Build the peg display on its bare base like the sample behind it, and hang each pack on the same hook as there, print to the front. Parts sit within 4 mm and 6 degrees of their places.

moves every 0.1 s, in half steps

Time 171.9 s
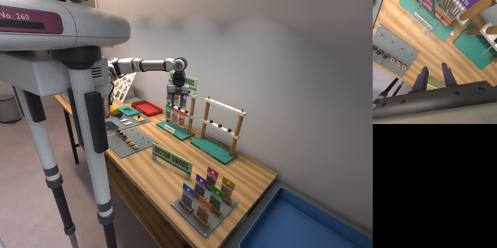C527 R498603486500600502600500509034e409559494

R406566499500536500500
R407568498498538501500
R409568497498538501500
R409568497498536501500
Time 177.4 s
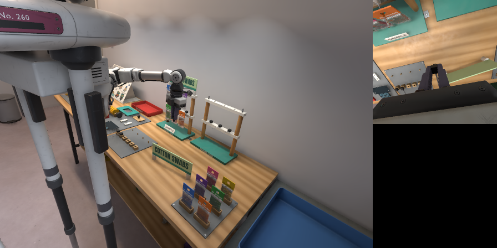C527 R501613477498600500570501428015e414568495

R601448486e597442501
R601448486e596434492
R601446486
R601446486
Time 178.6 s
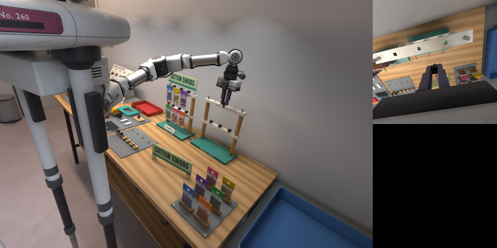C527 R565583469499600499569500428015e477547475

R583500509
R560506511
R530508510
hold
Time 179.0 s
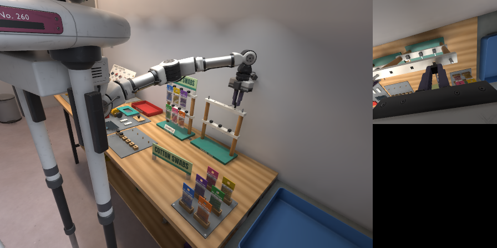C527 R578583470499600499569500428015e491548463

hold
R500500500
hold
hold
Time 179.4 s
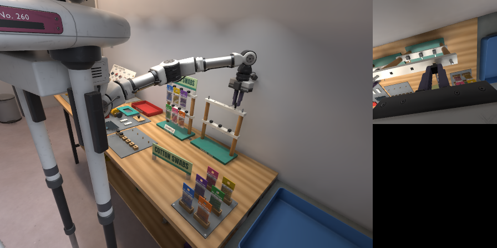C527 R578583470500600500569500428015e491548463

hold
hold
R500500500502500499500
R500500500502500496500
R498504501
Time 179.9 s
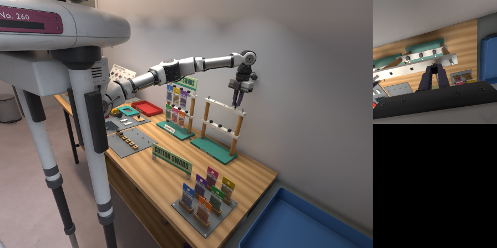C527 R578583470501600501569500428015e490548464

R498510501
R501512502
R502512499
R500512500
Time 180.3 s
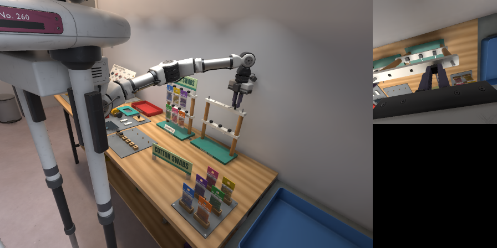C527 R578586470501600501569499428015e489549465

R500512500
R500512500
R500512500
R500512500
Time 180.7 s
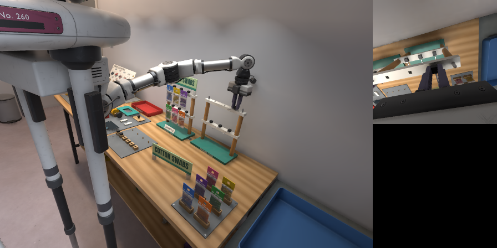C527 R578588471501600501569500428015e489550466

R500508500
R500504500
hold
hold
R500502500500500500515
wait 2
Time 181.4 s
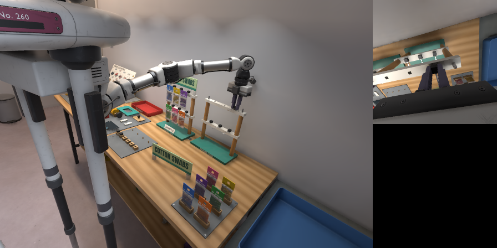C527 R578588471501600501569500428020e489551467

hold
hold
R500500500
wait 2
R500484500500500500504
R496470501
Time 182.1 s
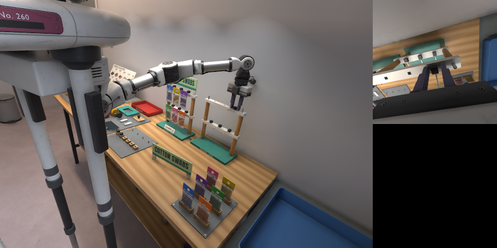C527 R578588471501600501569500428030e489550466

R468462506
R432466512
R404478518
R391492517
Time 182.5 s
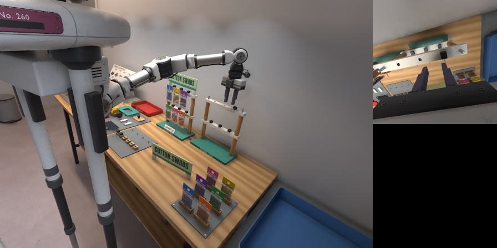C527 R566581473502600501569500428034e478546475

R387506518
R389514517
R387522515
R389528514498498501500
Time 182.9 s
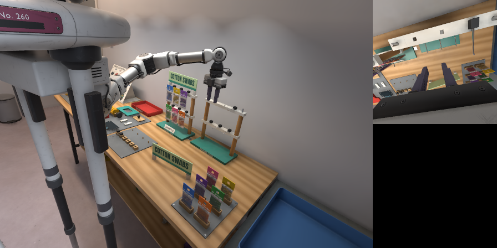C527 R547583476502600501569500428034e455547487

R389532514
R391534513
R392538512
R393540513
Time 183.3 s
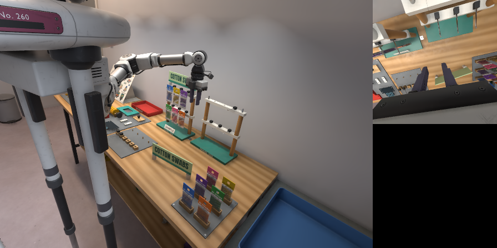C527 R522591479501600501570500428034e433551493

R395542512
R395544512
R397546511
R398546513
